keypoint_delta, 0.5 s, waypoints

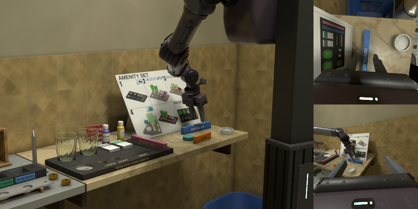R 591 251 1976, -95 7 29, 30 3 95, 110. L 189 429 1958, 22 95 22, 69 0 -72, 42. Base. Camera 1290, 0 18 98, 100 0 0

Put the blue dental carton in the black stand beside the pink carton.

R500500500 L499533500492499509509499492 B500500500
